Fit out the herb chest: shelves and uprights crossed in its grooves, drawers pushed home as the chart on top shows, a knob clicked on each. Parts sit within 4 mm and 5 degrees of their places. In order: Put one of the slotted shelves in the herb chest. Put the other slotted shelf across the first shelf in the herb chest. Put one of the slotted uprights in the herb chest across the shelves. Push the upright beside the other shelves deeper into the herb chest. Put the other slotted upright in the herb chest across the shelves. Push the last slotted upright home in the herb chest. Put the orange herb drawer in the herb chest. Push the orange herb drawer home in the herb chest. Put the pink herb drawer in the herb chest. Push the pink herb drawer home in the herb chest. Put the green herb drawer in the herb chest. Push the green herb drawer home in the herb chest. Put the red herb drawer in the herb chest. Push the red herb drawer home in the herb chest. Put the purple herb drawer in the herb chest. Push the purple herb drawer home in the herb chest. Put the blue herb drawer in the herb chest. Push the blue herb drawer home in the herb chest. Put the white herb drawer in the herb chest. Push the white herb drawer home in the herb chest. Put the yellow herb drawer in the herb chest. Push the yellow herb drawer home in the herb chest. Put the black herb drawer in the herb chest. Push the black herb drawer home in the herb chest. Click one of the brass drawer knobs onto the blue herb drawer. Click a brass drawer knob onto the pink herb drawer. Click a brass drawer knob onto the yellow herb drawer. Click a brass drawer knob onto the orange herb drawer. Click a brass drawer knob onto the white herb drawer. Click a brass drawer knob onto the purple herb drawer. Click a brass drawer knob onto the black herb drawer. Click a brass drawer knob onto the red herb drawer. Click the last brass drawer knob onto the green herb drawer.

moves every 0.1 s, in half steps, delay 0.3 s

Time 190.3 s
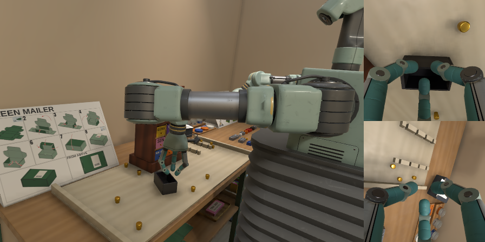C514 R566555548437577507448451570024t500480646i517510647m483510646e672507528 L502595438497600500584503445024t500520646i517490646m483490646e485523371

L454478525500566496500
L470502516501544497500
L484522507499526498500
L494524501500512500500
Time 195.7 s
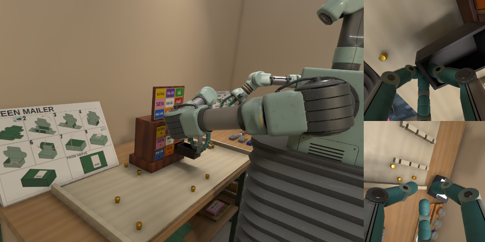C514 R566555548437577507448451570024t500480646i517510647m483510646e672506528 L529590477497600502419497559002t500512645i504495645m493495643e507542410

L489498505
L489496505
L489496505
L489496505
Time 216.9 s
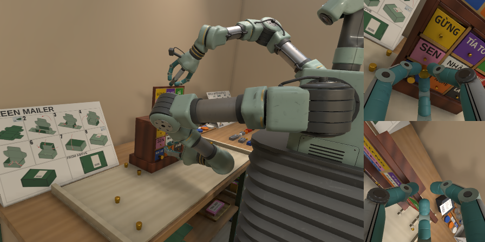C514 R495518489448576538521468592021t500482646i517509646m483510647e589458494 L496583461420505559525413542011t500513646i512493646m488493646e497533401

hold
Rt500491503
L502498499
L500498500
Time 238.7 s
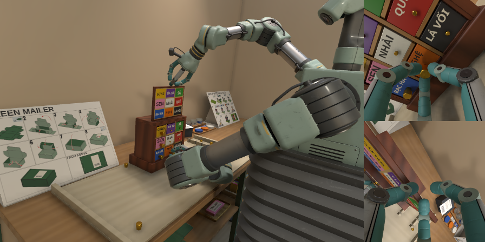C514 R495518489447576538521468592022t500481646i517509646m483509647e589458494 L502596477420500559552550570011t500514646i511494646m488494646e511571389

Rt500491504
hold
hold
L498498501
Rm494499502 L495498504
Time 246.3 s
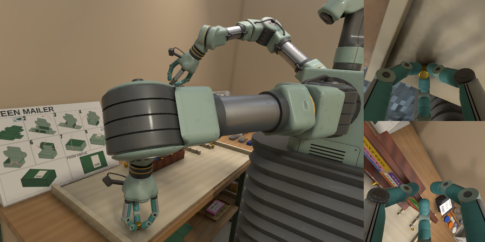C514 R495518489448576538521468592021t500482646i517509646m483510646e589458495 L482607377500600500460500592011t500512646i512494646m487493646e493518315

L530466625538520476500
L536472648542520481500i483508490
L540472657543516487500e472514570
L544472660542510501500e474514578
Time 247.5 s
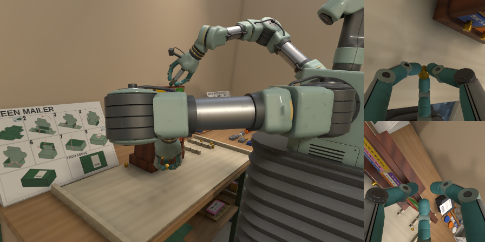C514 R495518489448576539521468592021t500481646i517509646m483509646e589458494 L498590437495587550478450584011t500512646i511493646m487493646e485525341

L533482602554464590500
L531484589550466587500
L529488575546468578500
L518492560537476562500
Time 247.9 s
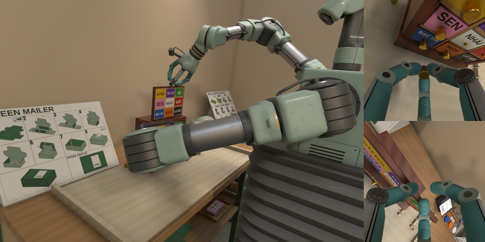C514 R495518489448576539521468592021t500482646i517509646m483509647e589458494 L502587457452559565495424565011t500512646i511493646m487493646e490549363

Rm494499502 L500496548524484544500
L487498534513492525500
hold
Rt500491503
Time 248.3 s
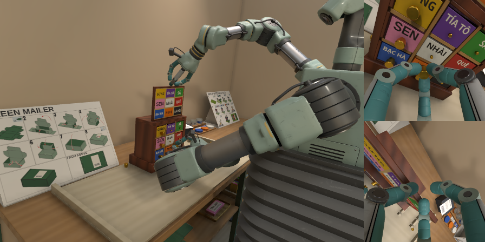C514 R495518489447576538521468592021t500481646i517509646m484509647e589458494 L506584472423512562522413544011t500512646i511493646m487493646e506570382

hold
hold
Rm494500502
hold
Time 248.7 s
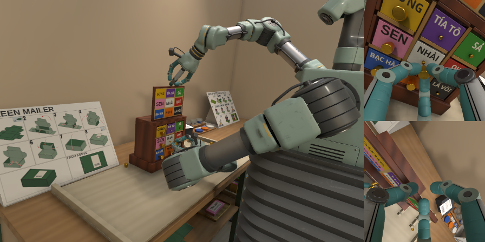C514 R495518489447576538521468592021t500481646i517509646m484509647e589458494 L504584476420500560530414540011t500512646i511493646m487493646e509571387

L499498498
hold
Rt500492503
L499498498
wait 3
Rm494501502 L495496502
L487496506
L485496507
Rt500492504 L487496506
L489496505
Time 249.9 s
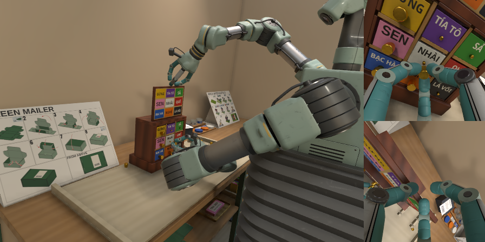C514 R495518489447576538521468592021t500481646i517509646m484509647e589458494 L504583476420500560530414540011t500512646i511493646m487493646e509570386

L492498506
hold
hold
R500516500
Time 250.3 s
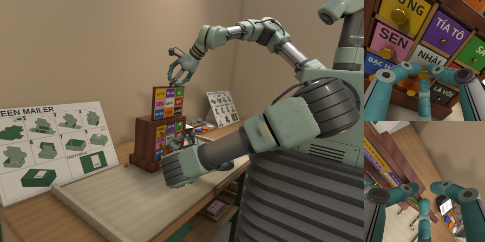C514 R495518489447576538521468592021t500482646i517509646m483510647e589458494 L501583477420500560530414540011t500512646i511493646m487493646e508569387

hold
Rt500490503
hold
Rm494499502 L498500501
Rt500490503 L495498502t500489494m517509490
L494498505
Rt500490503 L492498506
hold
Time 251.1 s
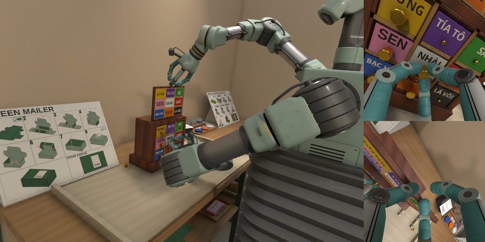C514 R495518489447576538521468592021t500482646i517509646m483510647e589458494 L501583478420500560530414540011t500512646i511493646m487493646e507568387

hold
hold
Lt500491496i487506492m513506493
Rt500490503 Lt500497499i495502498m505502498
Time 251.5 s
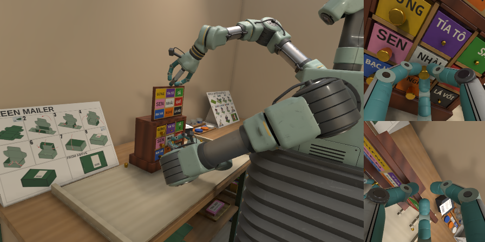C514 R495518489447576539521468592021t500482646i517509646m484510647e588458494 L500583478420500560530414540011t500512646i511493646m487493646e507568387

L496500502t500501500i501500500m499500500
Lt500502500i502499500m498499500
L498500501t500503500i502498500m497498500
L502498499t500504500i503498500m496498500
L505498496t500509500i507496500m494496500
L507496492m495497500
Rt500490504 L516498486t500505500
L523498483e505510496
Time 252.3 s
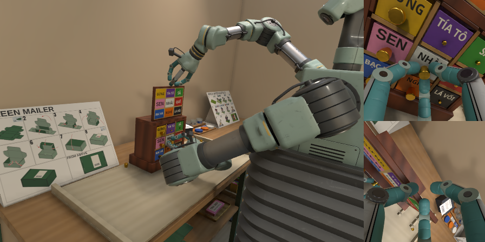C514 R495518489448576538521468592021t500482646i517509646m484509646e588458494 L500583478420500560530414540019t500517647i515492646m484491646e507568387

L529498478e506512495
L528498474500502500500t500497500i498501500m502501500
Rt500490504 L528500461505510498500t500496499i496502499m504502499
L521500444510520493500t500498500i498501500m502501500
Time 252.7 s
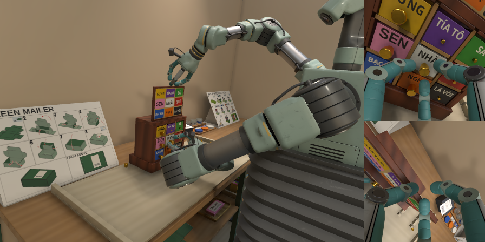C514 R495518489447576538521468592021t500482646i517509646m484509647e589458494 L502583476420500560530414540032t500524647i521488646m480488646e508569386

L488502429519540483500t500496498i495503498m505503498
L449502417524554471500t500501500i501499500m499500500
L421502404522556451500t500497499i496502499m504502499e392352340
L413502395513548431500t500495498i493504497m507504497e414336330
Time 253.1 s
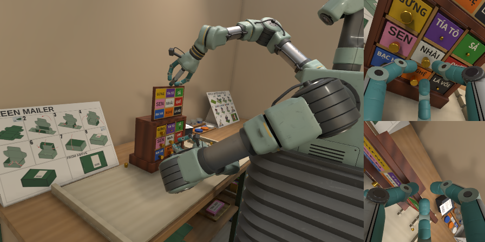C514 R495518489447576538521468592021t500482646i517509646m484509647e589458494 L507583471423500564531412537026t500521646i518490646m482489646e507570381

L408500403493528411500t500494498i492505497m508504497e439328350
L402500424474508400500t500503502i504498502m496498502e461326384
L401498455459490400500e472322443
Re492508501 L402494478451480406500e481314506
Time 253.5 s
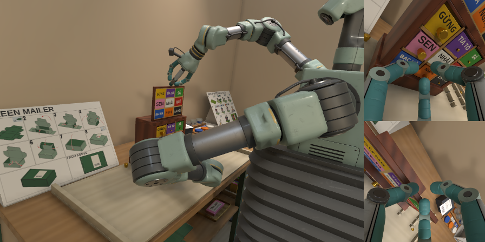C514 R495518489447576538521468592021t500482646i517509646m484510647e589458494 L497584456447507584516403518018t500518645i514492645m486492645e490550357

L421490496457480425500e490336542
Rt500489504 L445486505469484450500
L466492507480490470500
Rm493499502 L475494507484492479500
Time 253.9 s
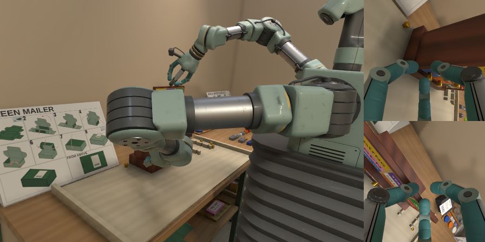C514 R495518489448576539521468592021t500482646i517509646m484510647e589458494 L480586445462549578461415535024t500520647i517490646m483490646e484520343

L476498506485492482500
L476496506485492482500
L476498504484492483500e512442560
Rt500488504 L474496505484494485500e514448560
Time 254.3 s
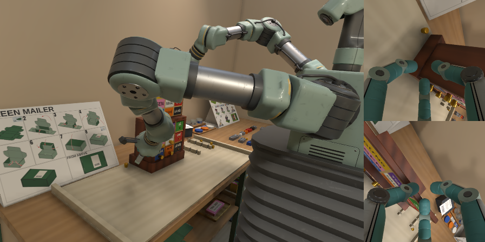C514 R495518489448576538521468592021t500482646i517509646m484510647e589458494 L472586446471569567439433543026t500521647i518490647m482490647e484502351

Rm493498502 L474498505484494485500e512462551
L475498507486492484500e510476546
L475498509486492484500e507488541
L476498511486492484500e506494537
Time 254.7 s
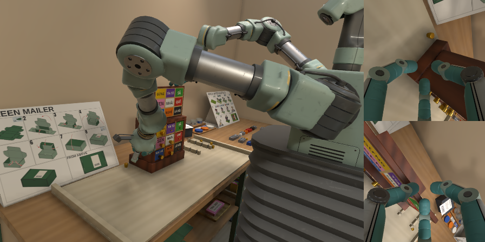C514 R495518489448576538521468592021t500482646i517509646m484510647e589458494 L468586446476577559431444545026t500521647i518490647m482490647e486493360

L476498511486492484500
L477500513486492484500
L479500512484492485500
L481502511484492485500
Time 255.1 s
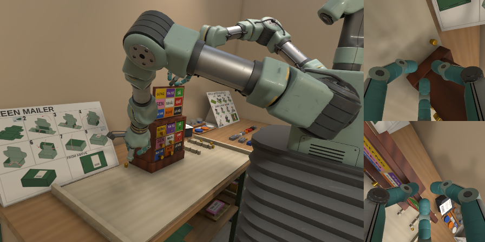C514 R495518489447576538521468592021t500482646i517509646m484510647e589458494 L463586447480584551424454546026t500521647i518490647m482490647e487489366

L479500512486494484500
L478502510486492484500
L477502513486492484500
L476514530484492483500e501564556
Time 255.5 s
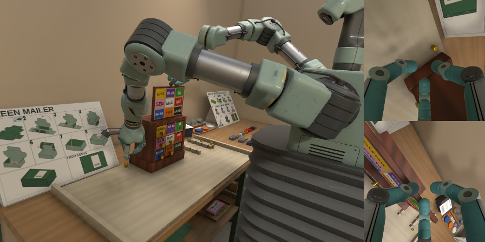C514 R495518489447576538521468592021t500482646i517509646m484510647e589458494 L459586449486589543418465546026t500521647i518490647m482490647e487493369

L474528554482492484500e509592588
Rm493498501 L480542566484492485500e518610602
Re489510500 L490546566490494492500e527598598
L499540551
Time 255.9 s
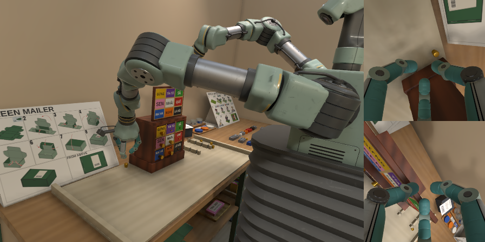C514 R495518489447576539521468592021t500482646i517509646m484510647e589458494 L455587452493594535414477545026t500521647i518490647m482490647e486500374

Rt500488504 L502524530
hold
hold
hold
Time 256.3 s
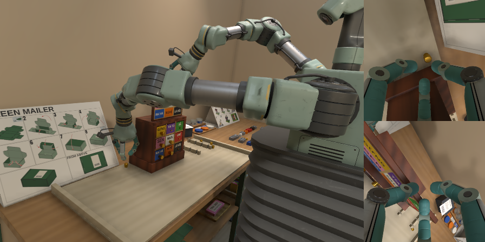C514 R495518489447576538521468592021t500482646i517509646m483510646e589458494 L452595462498596527411486543026t500521647i518490647m482490647e490516389

Rm493498502 L500520500
L501540502
L503550501
L503540501
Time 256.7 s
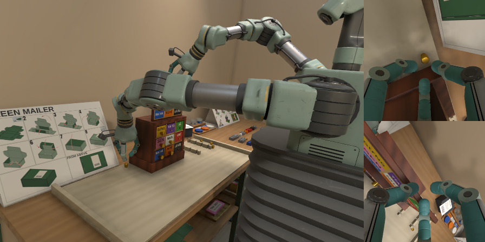C514 R495518489447576538521468592021t500482646i517509646m483509646e589458494 L452596464498596527411486543026t500521647i518490647m482490647e490517391

Rm494499502 L502532499500500500500
Rt500488503 L502528499t500499500i499500500m501500500
L501520502t500495498i495503498m505503498
L500510504t500499500i499500500m501500500
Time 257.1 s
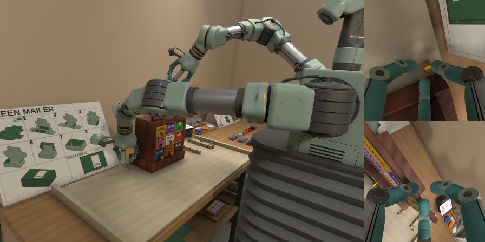C514 R495518489447576538521468592021t500482646i517509646m483509646e589458494 L452604464498596527411486543026t500521647i518490647m482490647e492523393

Lt500497499i496502499m504502499
Rt500489504 L503500501t500501501i501499501m499499501
Rm494500503
Li498501501
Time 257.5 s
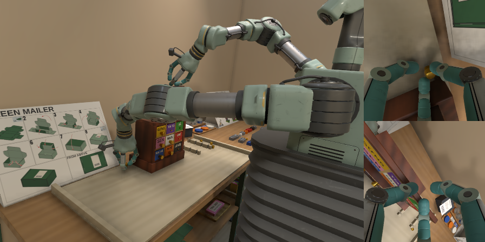C514 R495518489448576539521468592022t500481646i517509646m483509646e589458494 L452607465498596527411486543020t500518646i516491646m485491646e493526395

Lt500497499i497502499m502502499
Rt500490504 Lt500494498i494504497m505504498
Lt500495498
Rm493501502 L503498497
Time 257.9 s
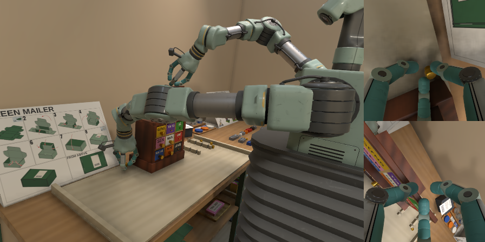C514 R495518489448576539521468592021t500481646i517509646m484509647e589458494 L452607465498596527411486543020t500519647i515491647m485491646e493527395

L503498488i499500500
Rt500490504 L503498477
L501498469
L503498468t500498499m502502499e487486471
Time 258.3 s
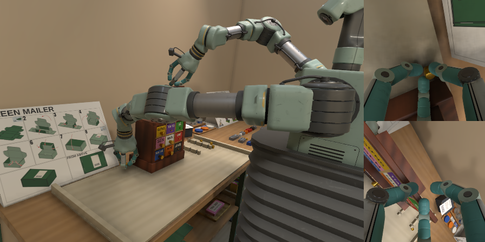C514 R495518489448576539521468592021t500481646i517509646m484509647e589458494 L452607465498596527411486543013t500516646i510494644m487491646e493527395

Rm493501502 L503498477t500499500m501501500
L503498488t500501500i501500500m499500500
Lt500502500i502499500m498499500
Lt500503500i503498500m497499500
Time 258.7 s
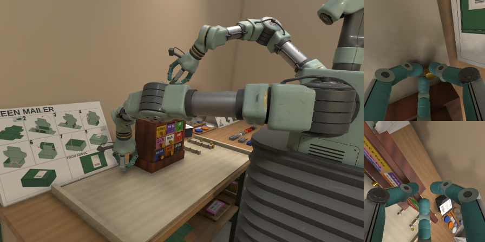C514 R495518489447576538521468592021t500482646i517509646m484510647e589458494 L452607460498596528411486543013t500516646i510494644m487491646e490525390

Lm498499500
Li503498501
Li504498501m498499500
Lt500501500i504498501
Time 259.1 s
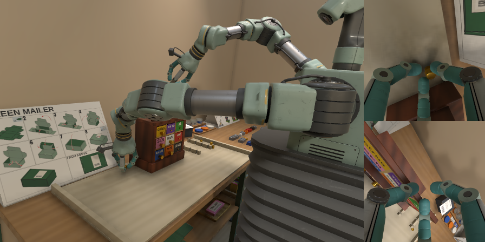C514 R495518489447576538521468592021t500482646i517509646m484510647e589458494 L453607460498596527411486543018t500519646i512493644m485490646e490523389

Li504498501
hold
Li502499501
hold
Rm493500502 Lm499500501
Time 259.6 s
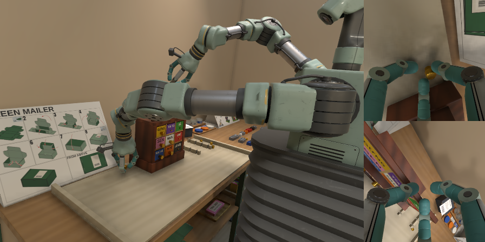C514 R495518489447576538521468592021t500482646i517509646m484510647e589458494 L453607459498596527411486543025t500521646i517490646m483489646e490523389

hold
hold
Li501500501
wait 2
L504472500
L503446501m501501499
L502430504496500500500t500497499i495502498m505504498
L501434506490500498500t500494498i491505496m509506496
Rm493499502 L499442513481500497500t500499500i498501499m501501499
L498454516478500499500i503499501m497498501
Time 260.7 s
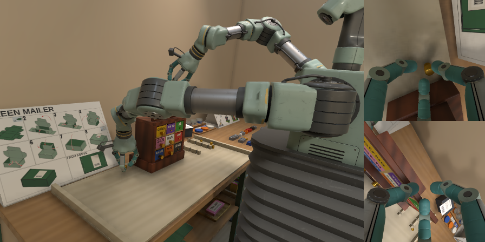C514 R495518489447576538521468592021t500482646i517509646m484510647e589458494 L453604460498596527411486543026t500521646i518490647m482489647e489521388

Rt500488503 L499484513480500500500
L501514508t500501501
L503524501i501499501
Rt500489504
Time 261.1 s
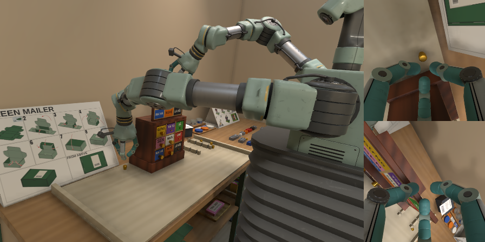C514 R495518489447576538521468592021t500482646i517509646m484510647e589458494 L452594461499598519411490544018t500518646i514492645m486492645e491516394

L501504497500500500500
Rt500490504
hold
Rm493501503
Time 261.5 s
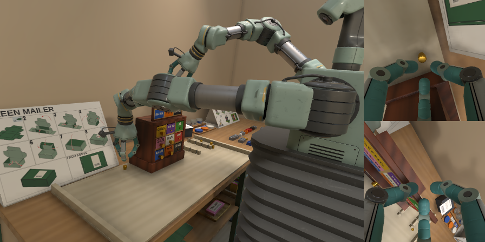C514 R495518489447576538521468592021t500481646i517509646m484509646e589458494 L452596462499599514411493544023t500519647i517490647m483490646e494519399

Rt500490504 L504508498
L503526497
Rm492501503 L503540497
Rt500490504 L504544498
